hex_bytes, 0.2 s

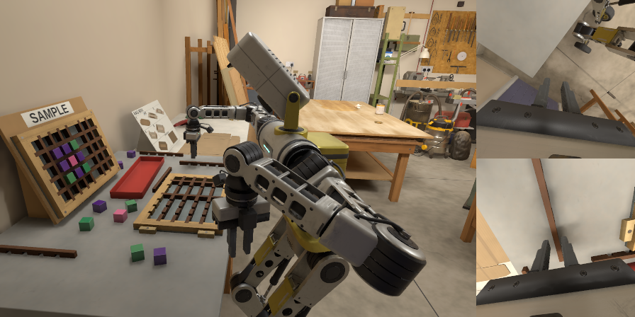R -196 483 1337, 0 100 0, -6 0 -100, 23. L 17 405 531, 0 100 1, 93 0 37, 23. Base. Camera 536, 1 35 94, 100 -3 0

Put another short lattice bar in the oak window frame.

80880789B800800800CA5800800800800800800CA6800800800
